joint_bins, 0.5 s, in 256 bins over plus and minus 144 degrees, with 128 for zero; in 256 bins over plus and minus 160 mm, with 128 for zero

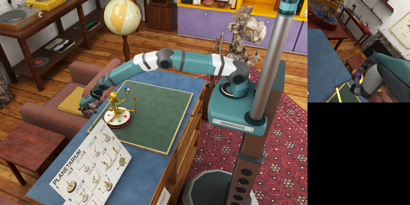R joints -16 72 49 21 0, 796 230 219, 0 0 -100, 96 28 0, 11, tips 18 28 107, 18 64 108, 6 44 64. Torso joints 863. Base. Camera 12 1090 1241, 30 -69 -66, -93 -37 -4

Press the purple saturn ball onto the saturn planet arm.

128 128 128 128 128 0 128 128 128 128 128 128 128 128 128 128 128 128 128
